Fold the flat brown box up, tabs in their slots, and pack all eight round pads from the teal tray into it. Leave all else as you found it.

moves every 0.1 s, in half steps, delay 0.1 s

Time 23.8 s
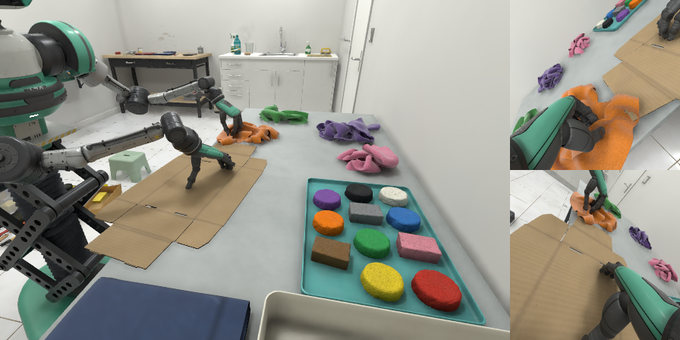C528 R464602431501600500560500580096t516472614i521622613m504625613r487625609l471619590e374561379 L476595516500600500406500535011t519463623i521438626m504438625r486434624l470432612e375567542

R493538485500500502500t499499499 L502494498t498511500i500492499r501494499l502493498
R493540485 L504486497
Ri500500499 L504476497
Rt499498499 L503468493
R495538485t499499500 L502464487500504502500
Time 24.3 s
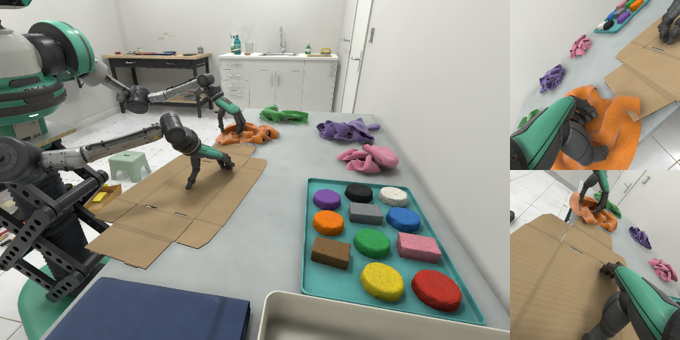C528 R463602430501600499560500580096t516472613i520623613m504626612r487625609l471619590e374561379 L476591516500600500406500535054t515488624i521419625m504419625r487419622l473417609e375566543

Rt500502501i500499501m500497502 L499468472500512502500
Rt500503502i500498502 L496476458502520500500
L493486444502526500500
L490490437500528502500
Rt499502501 L489492433500530502500
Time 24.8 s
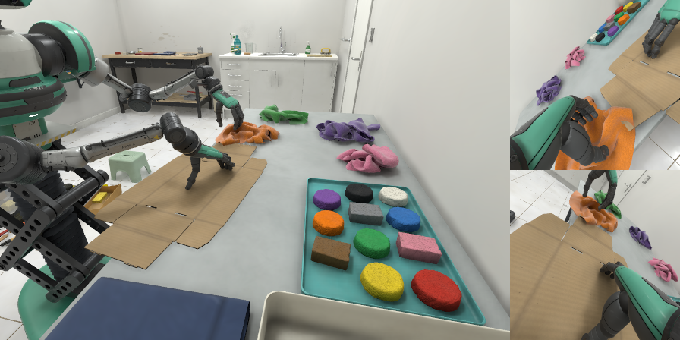C528 R463602430501600499560500580096t516472614i520623613m504626612r487625609l471619590e374561379 L474584509501600501412500547054t515488624i521419625m504419625r487419622l473416609e379565542

Rt499501500i501499500 L492494438500530500500
Rt499500500m500497502 L496496458500520500500
hold
Rt499502501i500498501
Rt499503502m500496502
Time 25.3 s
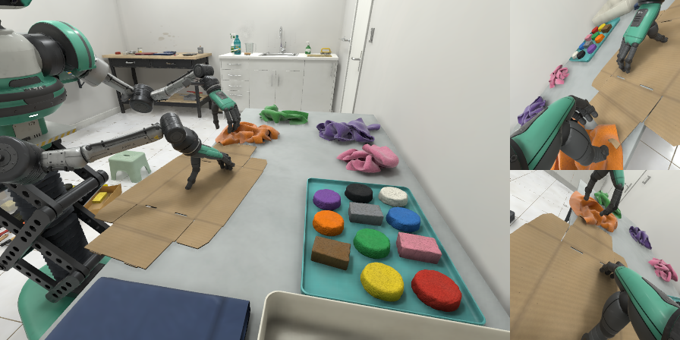C528 R464602430501600499560500580096t516472613i521623613m504626612r487625609l471619590e374561379 L472582497500600501423500563054t515488624i521419625m504419625r487419622l473416609e382565539

hold
Rt499504502
Rm500496503 L505502495
hold
Ri500497502 L505502495
R495538485t499504503
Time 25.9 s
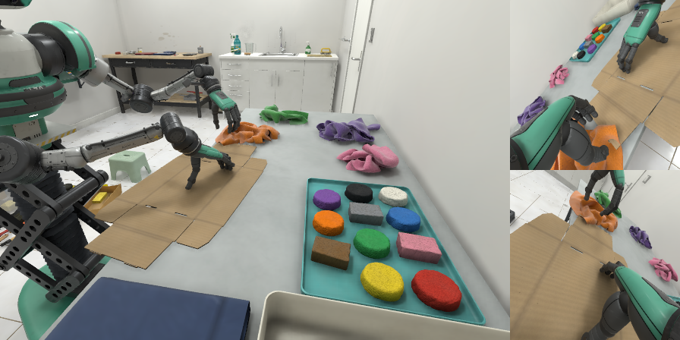C528 R463602430501600499560500580096t516473614i521623613m504627611r487625609l471619590e374561379 L472582497500600501423500563054t515488624i521419625m504419625r487419622l473416609e382565539

hold
hold
Rt499503502i500498501 L504510497500514500500t500494500i500505500m500505500r500505500l500506500
Rt499502501 L501518496500528502500t500489500i500511500m500511500r500511500l500511500
Rt499501500i500499500m500496502 L501522494500534502500t500494500i500502500m500501500r500506500l500505500
Rm500497502 L501522494500534500500t501485497i500507499m500503499r500505499l500504500
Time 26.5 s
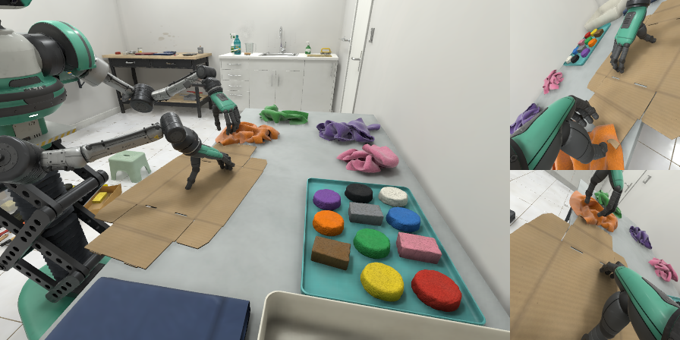C528 R463602430501600499560500580096t516472614i521623613m504627612r487625609l471619590e374561379 L472584496500600501431499573040t515481625i521426625m504426625r487426622l473424609e382564539

Rt499500500 L501522494500532500500t500498500i500503500m500504500r500502499l500502500
Rt499502502m500496503 L501520496500532500500t500496500i500503500m500503500
Rt499505503i500497502 L501522496500530502500t501487497i500508499m500506499r500501500
L501524496500524502500t501500500i500500501m500501500
L503524495500516500500t500505501i500500501
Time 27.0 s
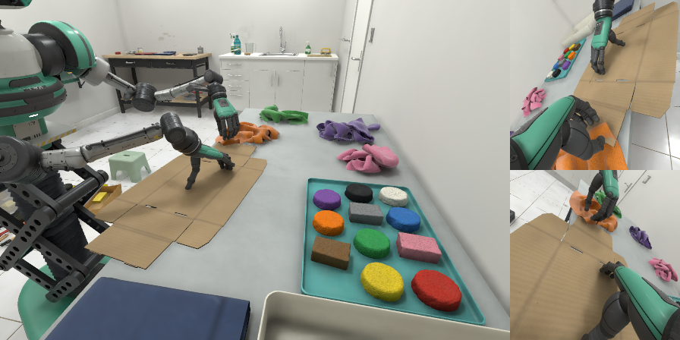C528 R463602430501600499560500580096t516472614i521622613m504627612r487625609l471619590e374561379 L471590495500600501455499589022t516468623i521432625m504430625r487429621l473427609e385563537

Rt499503502i500498501 L503524495500508500500t499509502m500499501
Rt499502501i500499501 L504526497500504502500
Rt499501501 L504526497
Rm500497502 L504518497
Rt499500500i500499500
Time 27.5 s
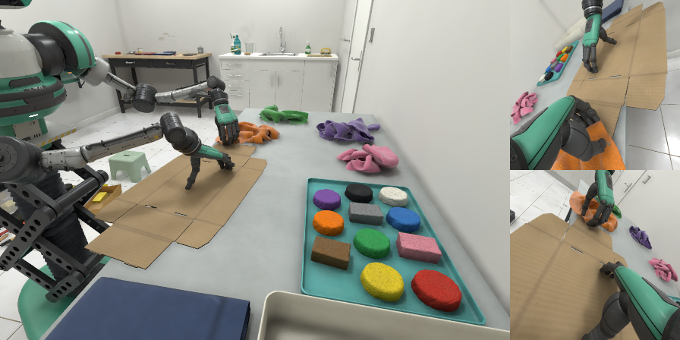C528 R463602430501600499560500580096t516472614i521623613m504627612r487625609l471619590e374561379 L471595495500600501460499592032t515477624i521430626m504429625r487429621l473427609e386563536

hold
Rt499499499i501500500
Lt500499500i500504500m500503500r500502500l500503500
Rt499500500 Li500507500m500505500r500504500l500505500
Rt499502501i500498501m500496502 Lr500504500
Rt499503502 L502506500i500507500m500505500r500504500l500505500
Li500507500m500505500r500504500l500505500
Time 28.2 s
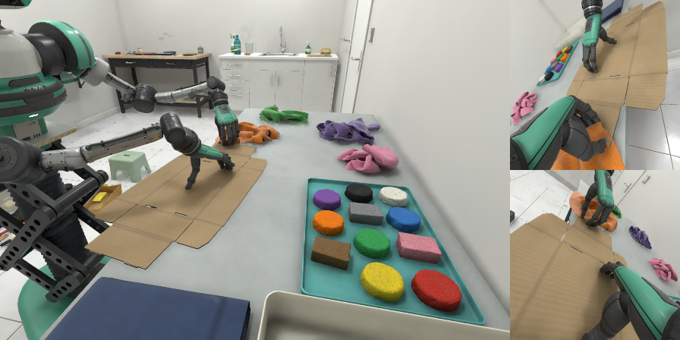C528 R463602430501600499560500580096t516472613i521623613m504627612r487625609l471619590e374561379 L471595495500600501460499592029t515477625i521435626m504432625r487432621l473430609e385564536

Rm500496503 Li500507500m500505500r500504500l500505500
L504508499i500507499m500505500r500504500l500505500
Li500507499m500505500r500504500l500505500
L502506500i500507499m500505500r500504500l500505500
Rt499502501 Li500505500m500505500r500504500l500505500
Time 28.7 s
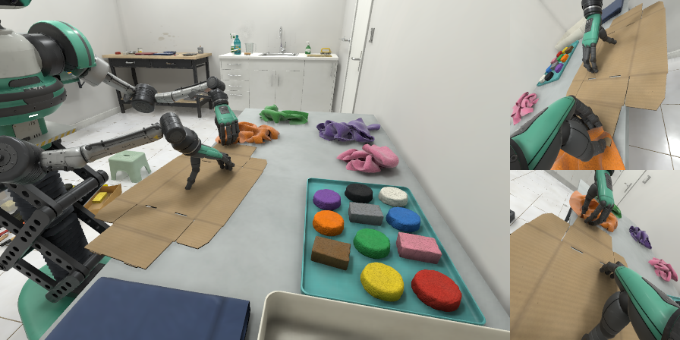C528 R463602430501600499560500580096t516472614i521623613m504627612r487625609l471619590e374561379 L471596495500600501460500592020t514477625i521446625m504439625r487438621l473438609e385564536

Rt499501501i500499501 Li500505499m500505500r500505500l500505500
Rm500496502 Li500504499m500505500r500505500l500505500
L504508499m500505500r500505500l500505500
Rt499500500 Lm500505500r500505500l500505500
Ri500499500m500497502 Lm500505500r500505500l500505500
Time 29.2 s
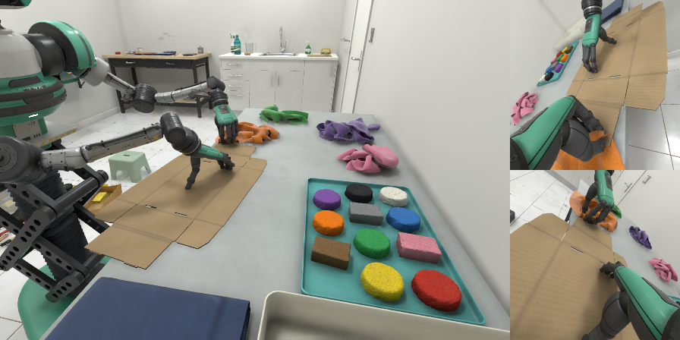C528 R463602430501600499560500580096t516472614i521623613m504627612r487625609l471619590e374561379 L471595495500600501460500592013t514477625i521452625m504445625r487445621l473445609e385564536

L502506502m500505500r500505500
Rt499499500 Lm500505500r500505500
Rt499500500 Lt501489499i500503499m500501500
Rt499501501i500499501 Lt502476494i499509496m500503498
Rt499502501 Lt504465488i498515493m501506496r502506497
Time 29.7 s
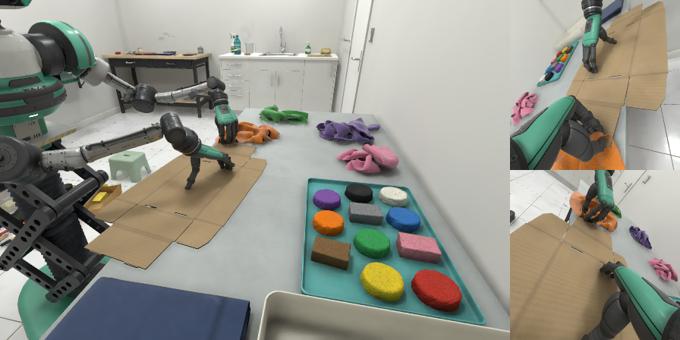C528 R463602430501600499560500580096t516472614i521623612m504627611r487625609l471619590e374561379 L471595495500600501460500592009t514477625i521453624m504451625r487450623l473451609e385564536

Lt505463485i497514492m501508495r502507497
Rm500496503 Lt506466486
L501506496i498513493m500509496
hold
L502506500
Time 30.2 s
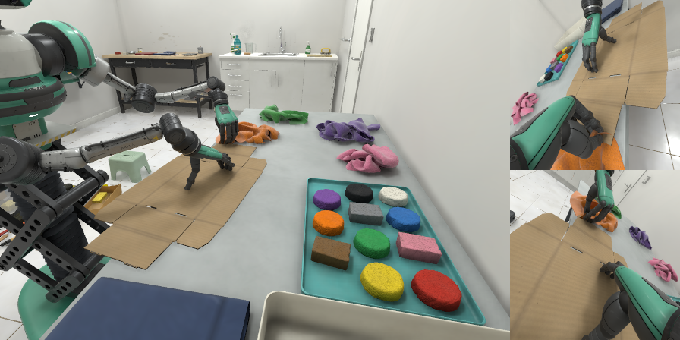C528 R463602430501600499560500580096t516471613i521623613m505627611r487625609l471619590e374561379 L471596495500600501460499592000t512468623i521456623m504450625r487452622l473451609e385564536

Lt507468487m503510496
L502508500
L502508500m502511495
Lt507468486
hold
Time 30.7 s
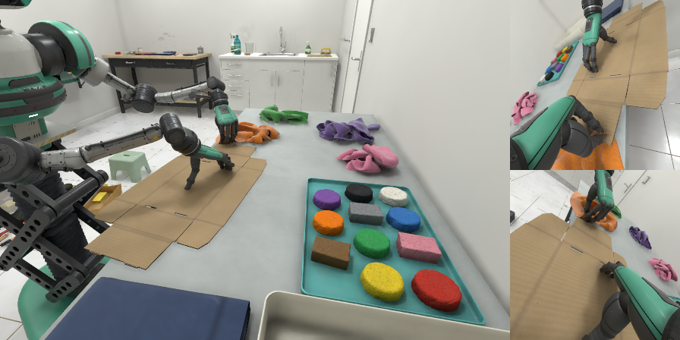C528 R463602430501600499560500580096t516471613i521623613m504627611r487625609l471619590e374561379 L471596495501600501460500592000t511467624i521456623m508451626r488455621l473451609e385564536

L502508498
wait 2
L504498497
L507488497
L509480496
L511478496
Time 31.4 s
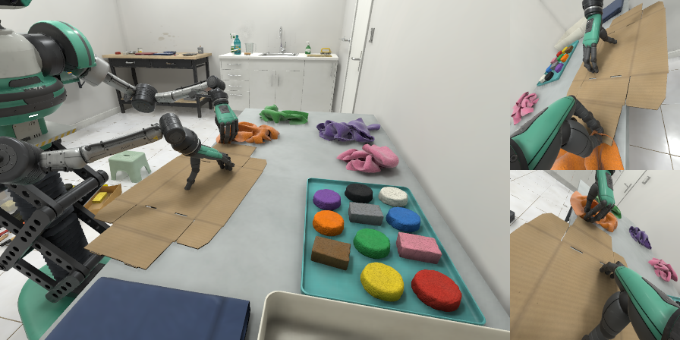C528 R463602430501600499560500580096t516471613i521623613m505627611r487625609l471619590e374561379 L471594495500600501460499592000t511467624i521456623m508450626r488456620l473451609e386563536

L509486496
hold
hold
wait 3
L498496500
L486492503
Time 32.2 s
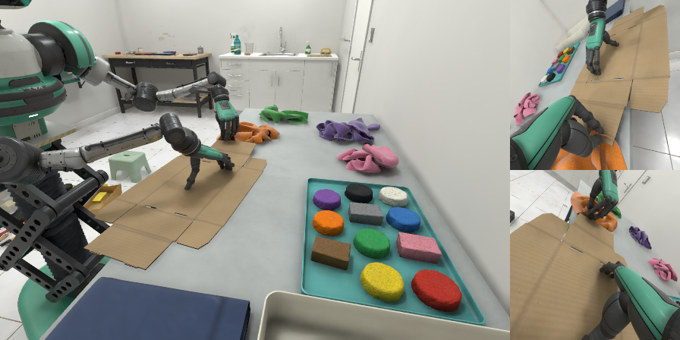C528 R463602430501600499560500580096t515471613i521623613m504627611r487625609l471619590e374561379 L472591495500600501460499592000t511467624i521456623m508450626r488456620l473451609e387562536

L481490506
L479492506t507475491i498510495m496510495
L481490506
L481486508t508473489i498512494m498513494
L485482509t509470487i497514493m503515493
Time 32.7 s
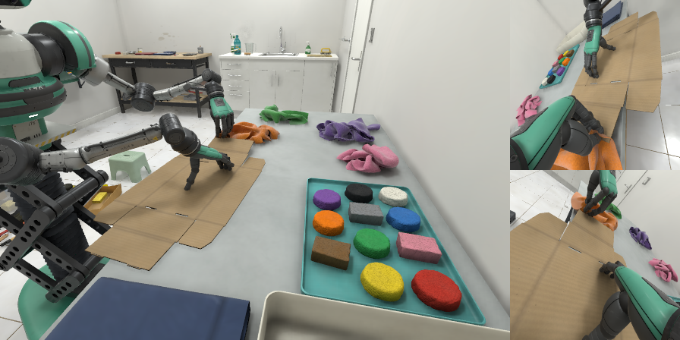C528 R463602430501600500559500581096t515470612i522623613m507627611r487625609l471619590e374561379 L467588496500600501460499592000t510463623i522456624m501447628r488456620l473451609e384563539

L488480511m504515492
L490478510
L491480508
L497486505t510476488
R497536486501502504500 L501494506m505518491
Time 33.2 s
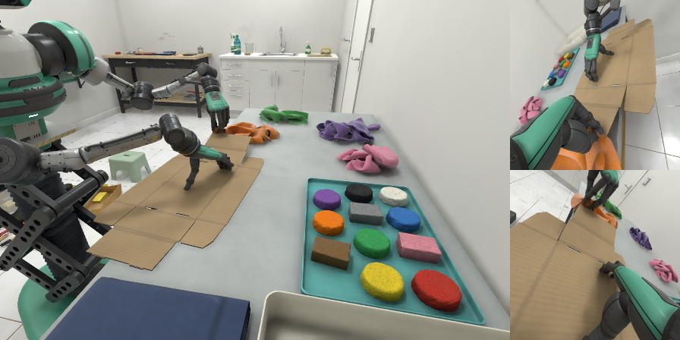C528 R463602430501600500559499581096t516470612i522623613m508627611r487625609l471619590e374561379 L463583497500600501461500592000t508458622i521457623m500445629r488456620l473451609e382562542

hold
hold
hold
hold
hold
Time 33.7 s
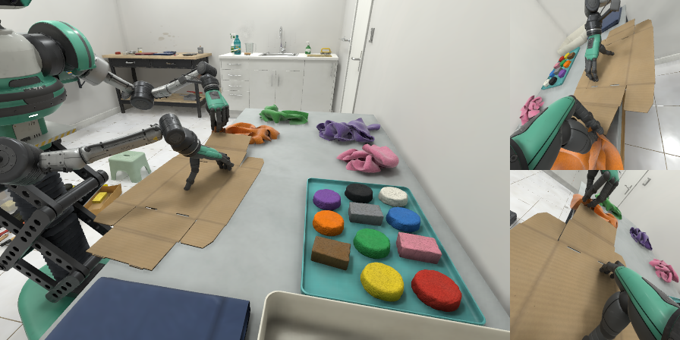C528 R463602430501600500559499581096t515470612i522623613m507627611r487625609l471619590e374561379 L463582498500600501460499592000t508457621i521457623m505444629r488456620l473451609e381562542

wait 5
L514504497
L524506495
L529506492
L531506492
L531506492
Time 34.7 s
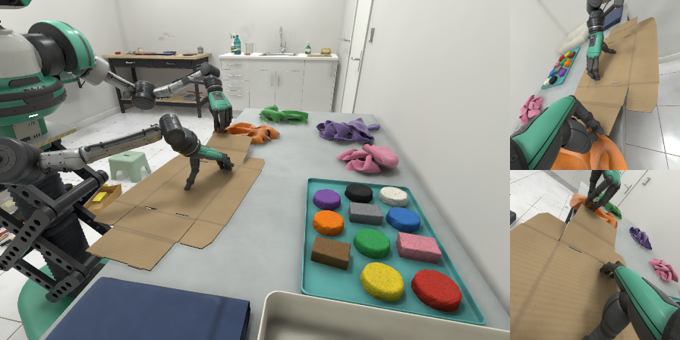C528 R463602430501600500559499581096t515470612i521623613m506627611r487625609l471619590e374561379 L466583497500600501460499592000t508457621i521457623m505444629r488456620l473451609e384561540

L531506494
L531506494
L529504494
L522502496
hold
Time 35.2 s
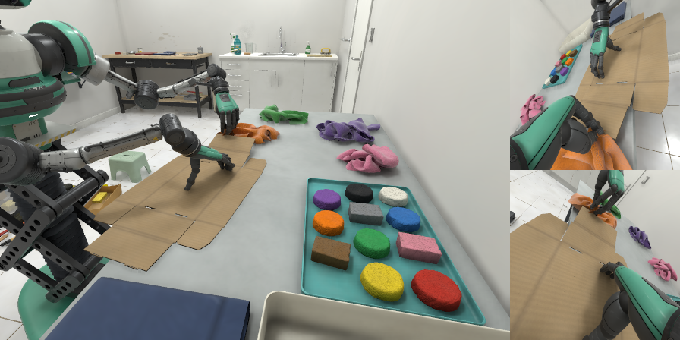C528 R463602429501600500560499580096t515470612i520623613m503627611r487625609l471619590e374561379 L473584496500600501460499592000t508457621i521457623m505445629r488456620l473451609e389560536

hold
hold
hold
hold
hold
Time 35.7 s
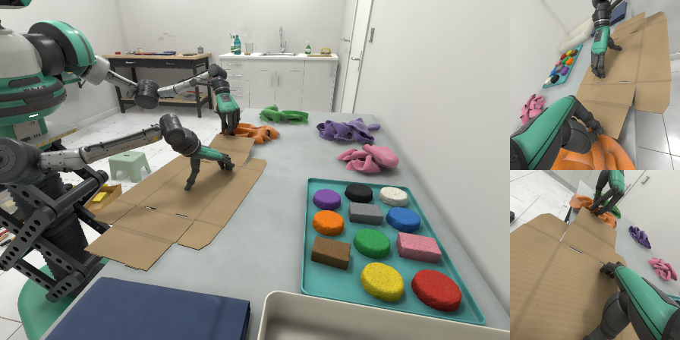C528 R463602429501600500560499580096t515470612i520623613m503627611r487625609l471619590e374561379 L473584495500600501460499592000t508457621i521457623m505445629r488456620l473451609e389560536

hold
hold
hold
hold
hold
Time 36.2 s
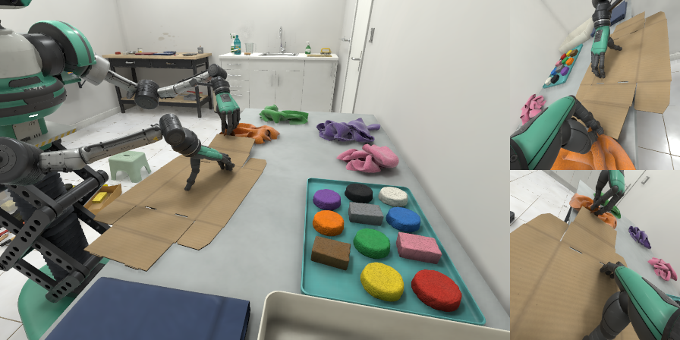C528 R463602429501600500560499580096t515470612i520623613m503627611r487625609l471619590e374561379 L473584495500600501460499592000t508457621i521457623m505445629r488456620l473451609e389560536

hold
L507502503
L509504506
L510506508
L510508510
L510506510
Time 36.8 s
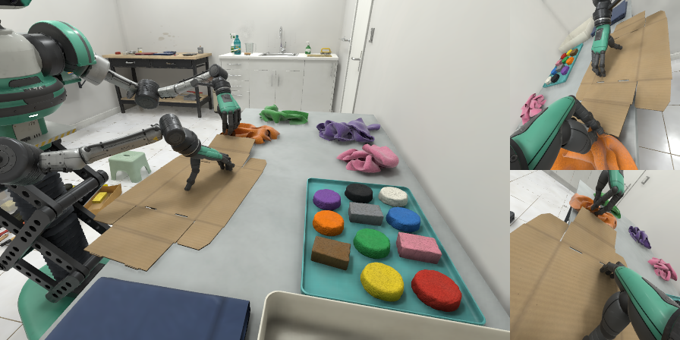C528 R463602429501600500560499580096t515470612i520623613m503627611r487625609l471619590e374561379 L474585497500600501460499592000t508457621i521457623m505445629r488456620l473451609e390559536

L510506510
L511506512
L511506514
R504502499500500500500 L504500499500500500500
hold
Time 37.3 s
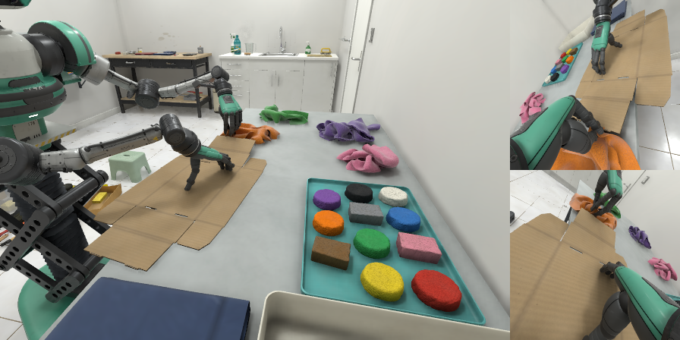C528 R463602429501600500560500580096t515470613i520623613m503628611r487625609l471619590e374561379 L475587498499600500460499592000t508456621i521457623m505444629r488456620l473451609e390559536

L502498498
hold
hold
hold
R500512498t500501501 L500500502502500500500
R498520498m500499500
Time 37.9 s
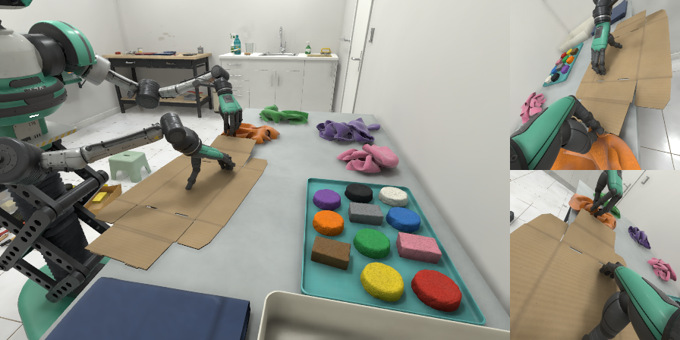C528 R464601430501600500560500580096t516471613i521622613m504625613r487625609l471619590e374561379 L475586498499600501460499592000t508456621i521457623m505445629r488456620l473451609e390559536

R498526498t499500500i500501499 L501500506
R497530496 L504502509
L507502515
Rt500502501 L510502520
Rt500503502i500499501m500499502 L511500524
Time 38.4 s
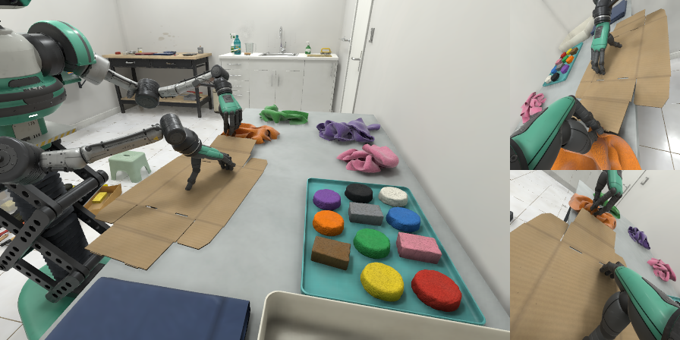C528 R464602430502600500560499580096t515469612i521623612m504624612r487625609l471619590e374561379 L475586499499600501460499592000t508456621i521457623m505444629r488456620l473451609e390559536

Rt500504502 L512500528
Rt499505503i500498501m500497502 L512498530502498498500
Ri500498501 L512498528
Rt498503502 L508498523
Lt510479490
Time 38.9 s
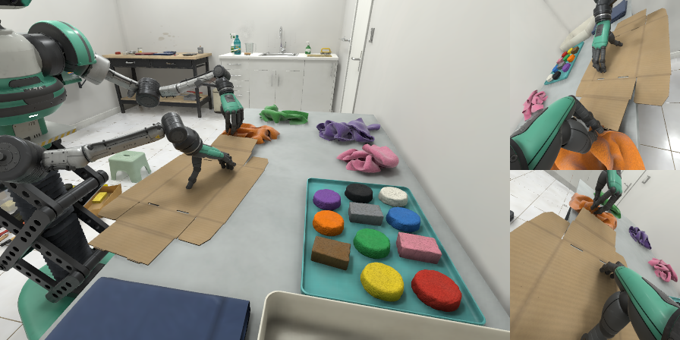C528 R464602431501600499560500580096t517472613i521623613m504627612r487625609l471619590e375560380 L476587503500600500460500592000t508455621i521455624m505444630r488456620l473451609e390558537

hold
hold
R498526490t498502501 L503500504
R498520492i500499501 L498502492502498500500
R497518494 L493506485498498500500
R497514494500498502500t498502501 L488508482494498499500
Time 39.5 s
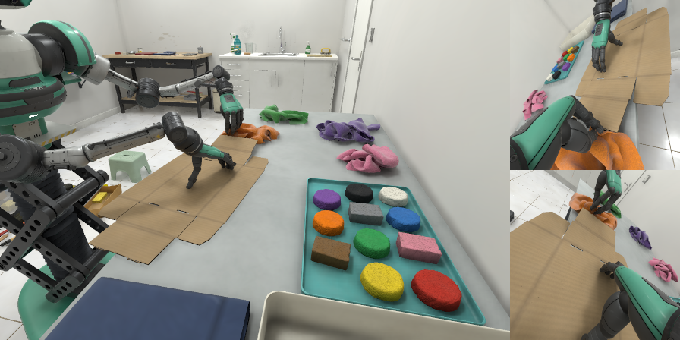C528 R464602431501600499560500580096t517472613i521623613m504627612r487625609l471619590e375560380 L476587502500600500459500591000t508455621i521455624m505444630r488456621l473451609e390558537

R496512491500496502500t498502501m500497502 L482512483483498497500
R496512489500496500500t499501501 L479514488475496497500
R495512487500494500500 L478516492469494498500
R495512485t499500500 L476516494469494498500
R495514485500494502500i500501499 L476518494467494496500
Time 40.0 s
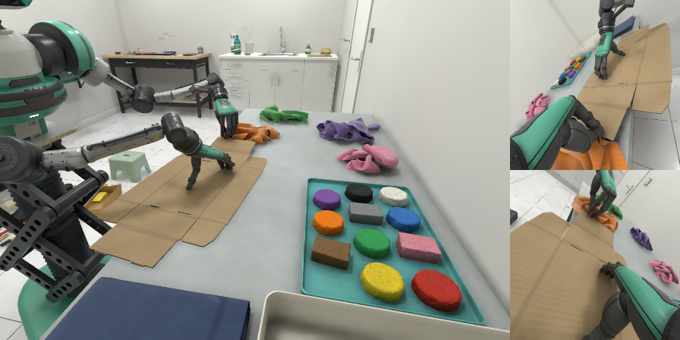C528 R464602430501600499557500582096t515471613i521622613m504626612r487625609l471619590e375560379 L471590499503598481456518588000t508455621i521455624m505444630r488455621l473451609e382564539

R495514485500494502500m500498501 L476518494467494496500
R495512487498494502500 L476518494469494496500
R495510487498494502500t501501500 L478518494471494497500
R495502487t501502501 L485516495475496499500
R496492491498498502500t501503502i500499501m500498502 L491512498482498500500
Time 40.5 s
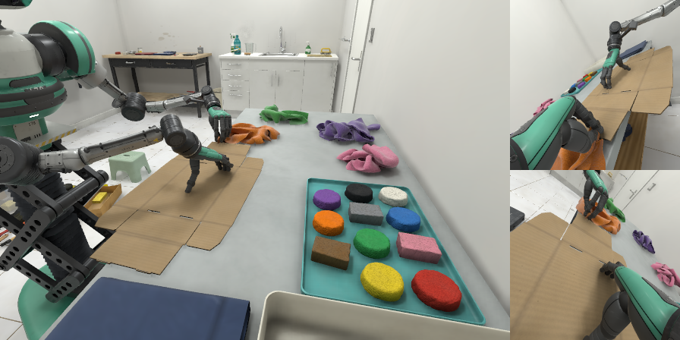C528 R463602427501600500553500585096t514470612i521623612m504625612r487625609l471619590e374560378 L465593497508590458453541578000t508455621i521455624m505444630r488455621l473451609e371573538

R498470498t501506504i500497502m500497502 L500506502
R498450511498502500500 L505504503
R494452534498510500500t500497498i500502499m500501500 L507502505
R493470556496518503500 L507502507
R495488546t500495497
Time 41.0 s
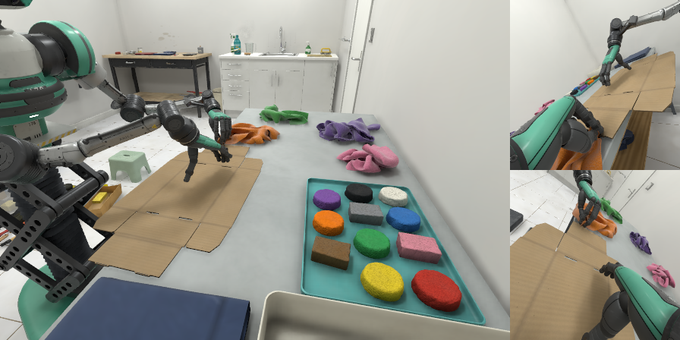C528 R462593430500600498556501583096t515473614i521622613m504624614r487625609l471619590e375559377 L465595497508586450453547574000t508455621i521455624m505444630r488455621l473451609e370574536

R498496519
R500500500500502500500
R500500498
hold
R500500502
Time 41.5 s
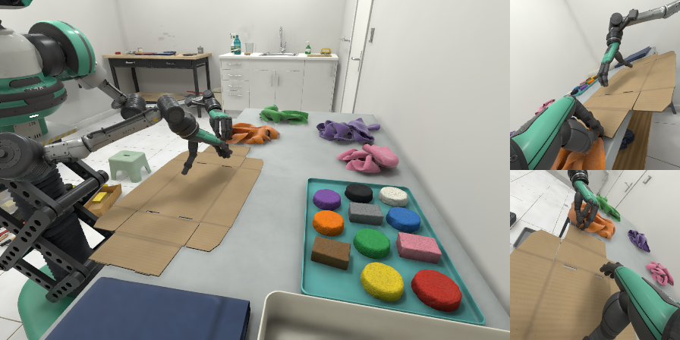C528 R462592435499600497560503580096t515470612i521624612m504624614r487625609l471619590e376559380 L466595498508587451453547574000t508455621i521455624m505444630r488455621l473451609e371574536

R497496529498508500500 L502500502
R492490565496518501500 L505502503498500500500
R487488592494526503500
R487490600494528503500e521476543 L501502504
R487492602494530503500e529458535
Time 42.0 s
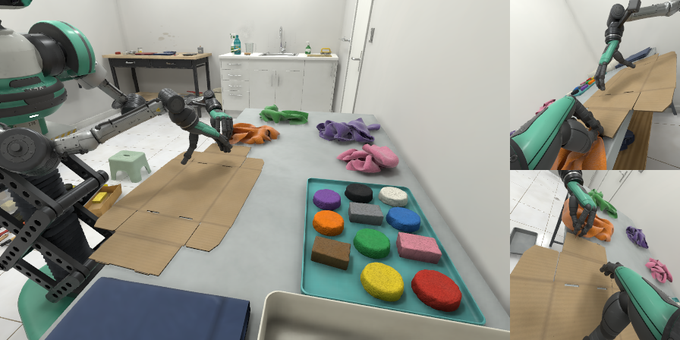C528 R460591448497600495571506571096t515469612i521624612m504624614r487625609l471619590e377558386 L466595498508586450453548574000t508455621i521455624m505444630r488455621l473451609e372574536

R488494598494530503500e534446540
R488494598494530503500e531442553
R488494596494530503500e525436566
R491494569496522501500e515452554
R496496531e505478524
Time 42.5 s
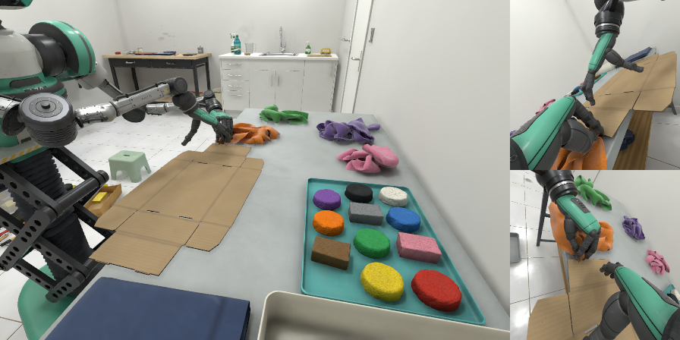C528 R457589474492599490586512549096t515469612i521624612m504624614r487625609l471619590e385545399 L466595498508586450453548574000t508455621i521455624m505444630r488455621l473451609e372574536

hold
hold
hold
hold
R503518507e500496510
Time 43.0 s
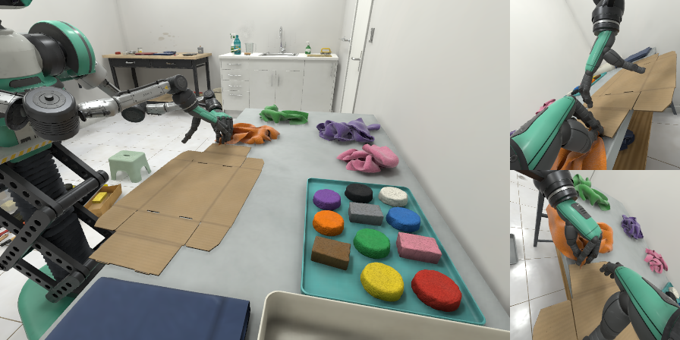C528 R456589475492599490587512547096t515469612i521624612m504624614r487625609l471619590e386542402 L466595498508586450453548574000t508455621i521455624m505444630r488455621l473451609e372574536

R509534515e500490520
R509540515e500488522
R506536511e501490518
R503530506e500496510
R502526502e499500506
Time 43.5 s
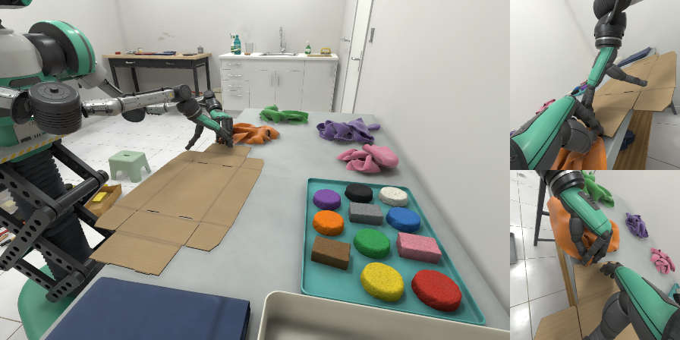C528 R458597478492599490587512547096t515469612i521624612m504624614r487625609l471619590e386540407 L466595498508586450453548574000t508455621i521455624m505444630r488455621l473451609e372573536

R502526500e499502504
R500530498e499502506
R500528498
Ri501500500
hold
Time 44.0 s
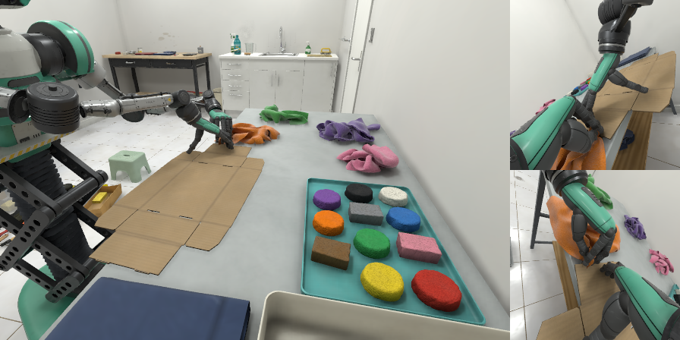C528 R458600479496600492588507548096t515469612i520624612m503623612r487625609l471619590e386539406 L466595498508586450453547574000t508455621i521455624m505445630r488455621l473451609e372574536

R499522494m502502503
hold
L504496499
Rm502503503 L504492499
L504488501
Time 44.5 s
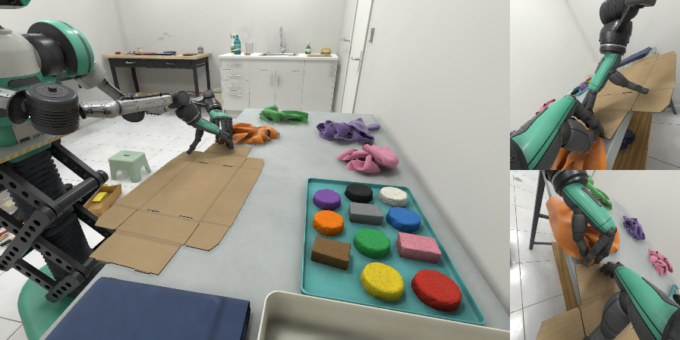C528 R459600479497600493588506548096t515469612i521624612m503623612r487625609l471619590e386540405 L466595498508586450453547574000t508455621i521455624m505445630r488456620l473451609e372574536

Rm503503503 L502484502
L502482500
L502482500498502500500
L502480500
Ri499499500m502494504 L502478500
